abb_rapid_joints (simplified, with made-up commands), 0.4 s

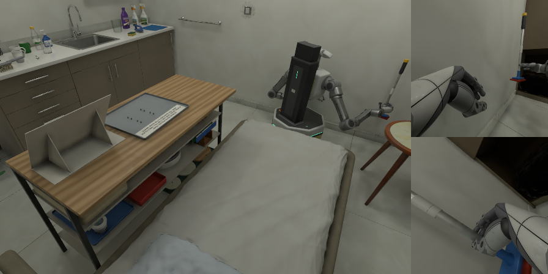R joints -9 44 7 110 28 -12 107, 604 -507 493, 77 64 -1, 64 -77 0, 15, tips 16 34 134, 26 65 135, 7 65 135, -11 46 60. L joints -18 32 -59 137 -45 -30 88, 319 -4 386, 30 -75 -59, -89 1 -47, 12, tips 16 -37 134, 25 -65 135, 7 -65 135, -11 -43 71. Torso joints 206. Base. Camera -2003 -1574 1630, 38 72 -58, 88 -47 0
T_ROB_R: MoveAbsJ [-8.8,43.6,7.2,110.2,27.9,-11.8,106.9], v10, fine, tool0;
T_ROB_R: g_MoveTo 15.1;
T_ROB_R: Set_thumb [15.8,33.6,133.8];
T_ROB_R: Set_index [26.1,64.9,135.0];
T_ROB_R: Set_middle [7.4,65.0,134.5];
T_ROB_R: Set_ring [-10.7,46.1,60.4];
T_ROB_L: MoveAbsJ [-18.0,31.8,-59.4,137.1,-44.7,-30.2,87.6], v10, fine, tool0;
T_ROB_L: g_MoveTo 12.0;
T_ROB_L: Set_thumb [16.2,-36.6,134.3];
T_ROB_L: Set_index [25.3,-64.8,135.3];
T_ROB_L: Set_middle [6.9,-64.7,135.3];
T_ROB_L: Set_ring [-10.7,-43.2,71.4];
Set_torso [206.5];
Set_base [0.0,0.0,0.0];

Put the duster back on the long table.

T_ROB_R: MoveAbsJ [-7.2,40.1,17.4,123.8,17.9,-32.4,115.7], v300, fine, tool0;
T_ROB_R: g_MoveTo 0.0;
T_ROB_R: Set_thumb [14.8,60.8,123.7];
T_ROB_R: Set_index [24.1,53.9,131.1];
T_ROB_R: Set_middle [6.3,52.0,128.7];
T_ROB_R: Set_ring [-10.7,45.3,60.9];
T_ROB_L: MoveAbsJ [-18.1,31.7,-59.3,137.0,-44.8,-30.1,87.6], v10, fine, tool0;
T_ROB_L: g_MoveTo 12.2;
T_ROB_L: Set_thumb [16.0,-36.6,134.1];
T_ROB_L: Set_index [25.3,-65.0,135.4];
T_ROB_L: Set_middle [6.9,-64.9,135.4];
T_ROB_L: Set_ring [-10.7,-43.1,71.0];
